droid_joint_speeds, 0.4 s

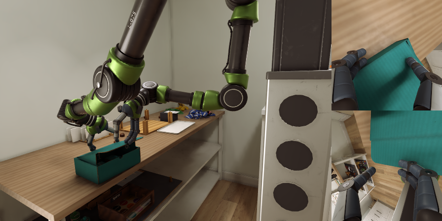R joints -17 -3 102 67 -77 104, 436 60 167, 2 50 -87, 0 -87 -50, 50, tips 0 -34 146, 12 34 147, -12 33 147. L joints -8 31 46 58 -92 49, 621 -4 89, 15 -43 -89, -59 -76 27, 90, tips 0 54 145, 12 -53 147, -12 -53 147. Torso joints 701. Base. Camera -124 592 407, 55 -82 -18, -83 -55 -3

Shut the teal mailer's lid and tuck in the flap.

[-0.09, -0.23, -0.05, 0.06, 0.33, -0.62, 0.59, 0.000, 0.000, 0.000, 0.000, 0.000, 0.000, 0.000, 0.000, 0.000, -0.07, -0.04, 0.11, -0.18, 0.02, 0.04, 0.29, 0.000, 0.000, 0.002, 0.000, 0.000, 0.000, 0.000, 0.000, 0.000, 0.000, 0.000, 0.000, 0.000]
